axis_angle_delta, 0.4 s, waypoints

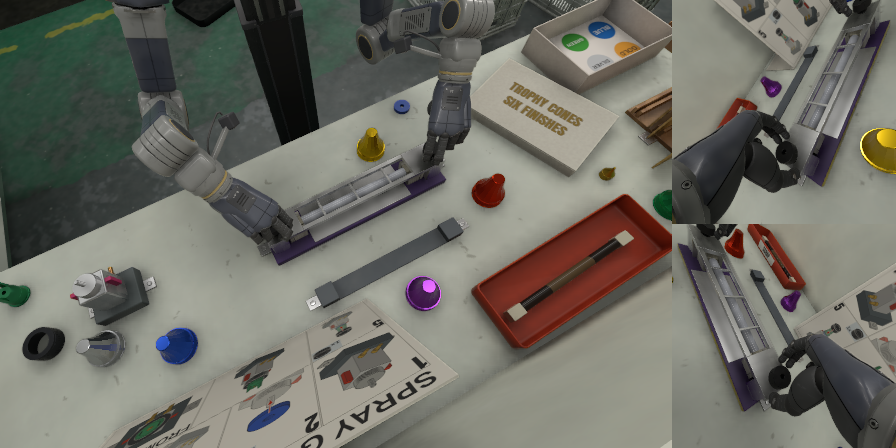R 485 -140 95, 1 0 -100, 71 71 1, 48, tips 14 15 124, 24 78 125, 6 78 125, -10 41 66, -22 39 59. L 417 230 95, 0 0 -100, -91 42 -1, 48, tips 16 -16 124, 24 -78 125, 6 -79 125, -10 -40 66, -22 -39 59. Base. Camera 785 -64 697, -40 7 -92, 30 95 -5

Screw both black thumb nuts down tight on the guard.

right position: -0.2 0.1 -0.1; rotation: -0.01 0.02 1.00 16.2; gripper: 4.8; thumb: 0.0 0.0 0.0; index: 0.0 0.0 0.0; middle: 0.0 0.0 0.0; ring: 0.0 0.0 0.0; little: 0.0 0.0 0.0
left position: 0.2 0.1 -0.1; rotation: 0.00 0.02 1.00 23.1; gripper: 4.8; thumb: 0.0 0.0 0.0; index: 0.0 0.0 0.0; middle: 0.0 -0.1 0.0; ring: 0.0 0.0 0.0; little: 0.0 0.0 -0.1
base: 0.0 0.0 0.0
